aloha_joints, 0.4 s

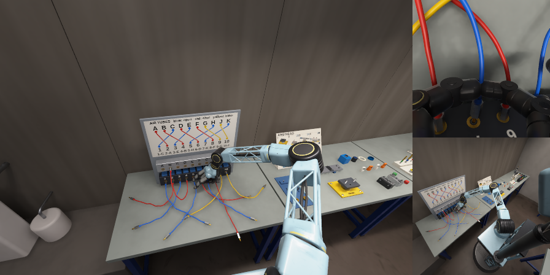R joints 41 81 64 96 -75 49 -49, 773 67 65, 7 26 -96, -10 96 25, 0, tips 0 -11 157, 30 94 176, 0 7 159, -30 94 176. Torso joints 686. Base. Head -9 36. Camera 27 190 1004, 80 -12 -58, -15 -99 0
[0.718, 1.413, 1.111, 1.671, -1.303, 0.861, -0.857, 0.00, 0.000, -0.011, 0.157, 0.030, 0.094, 0.176, 0.000, 0.007, 0.159, -0.030, 0.094, 0.176, 0.686, 0.000, 0.000, 0.000, -0.151, 0.621]

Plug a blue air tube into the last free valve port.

[0.721, 1.414, 1.113, 1.656, -1.293, 0.864, -0.869, 0.00, 0.000, 0.004, 0.147, 0.030, 0.094, 0.176, 0.000, -0.017, 0.143, -0.030, 0.095, 0.176, 0.686, 0.000, 0.000, 0.000, -0.154, 0.622]
